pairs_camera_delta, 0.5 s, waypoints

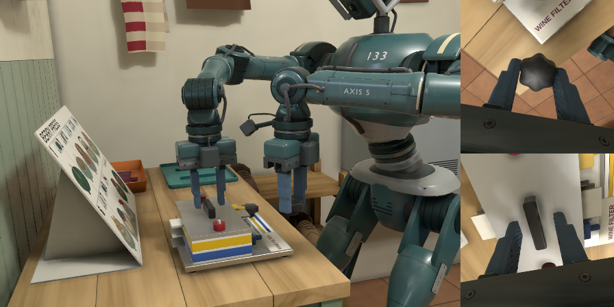R -42 92 863, 6 97 23, 96 -11 24, 36. L 112 88 785, 4 97 23, 65 -20 74, 36. Base. Camera 381, -4 -97 -23

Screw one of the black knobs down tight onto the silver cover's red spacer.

R: position x=+23 y=-26 z=+26 rotation rx=-2.9 ry=-47.3 rz=-10.9 grip=+13 | L: position x=-29 y=-2 z=-2 rotation rx=-1.0 ry=-37.1 rz=-8.7 grip=-10 | base forward=+0 left=+0 turn_left=+0.0
